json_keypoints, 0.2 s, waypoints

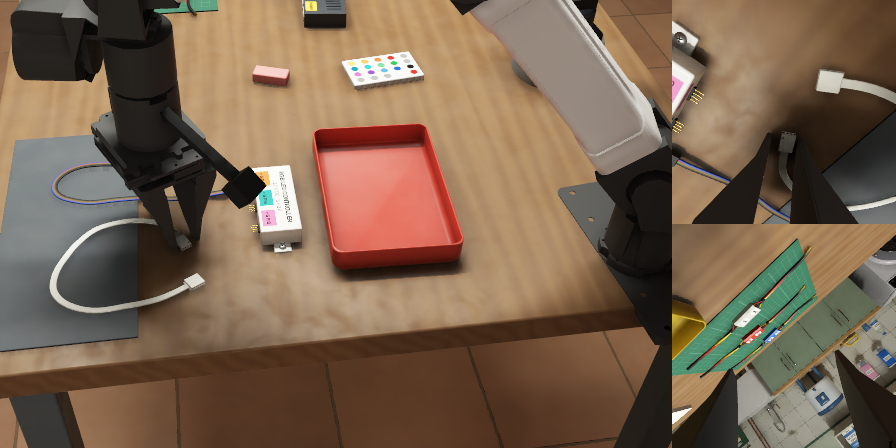R 285 -297 977, 82 7 -56, 26 84 48, 75. L 465 188 872, 0 -3 -100, 94 34 -1, 20. Camera 500 774 1435, -21 -69 -69, -96 27 3
{"right": {"points": [185.9, -305.8, 1045.1, 272.5, -337.0, 954.6, 296.8, -257.2, 1000.3]}, "left": {"points": [465.0, 191.4, 992.1, 484.2, 195.2, 872.0, 446.3, 181.3, 872.3]}}

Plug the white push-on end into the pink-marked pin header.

{"left": {"points": [465.9, 191.5, 992.0, 476.4, 191.9, 872.1, 457.6, 185.1, 872.1]}}
